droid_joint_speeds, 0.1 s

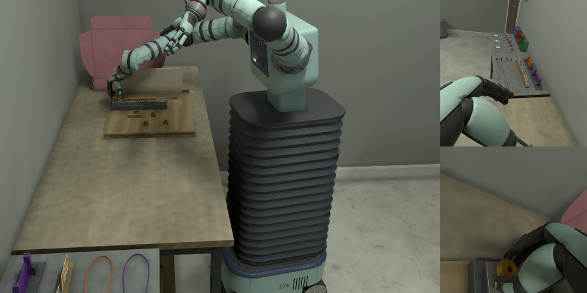R joints 60 55 -59 79 67 -96 121, 607 -365 63, 0 0 -100, 62 -79 0, 23, tips 13 20 105, 18 56 106, 3 56 105. L joints 123 77 -78 123 129 -137 -131, 484 234 458, 76 -17 -63, -2 -97 24, 81, tips 13 10 103, 18 -89 104, 3 -89 105. Torso joints 240. Base. Camera 718 1663 860, -24 -85 -46, -96 26 2

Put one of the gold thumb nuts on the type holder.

[-0.14, 0.41, -0.08, 0.33, -0.26, 1.24, -1.53, 0.65, 0.000, 0.000, 0.000, 0.000, 0.021, 0.000, 0.000, 0.000, 0.000, -0.01, 0.00, 0.00, 0.00, -0.01, 0.00, 0.00, 0.00, 0.000, 0.000, 0.000, 0.000, 0.000, 0.000, 0.000, 0.000, 0.000, 0.003, 0.000, 0.000, 0.00]
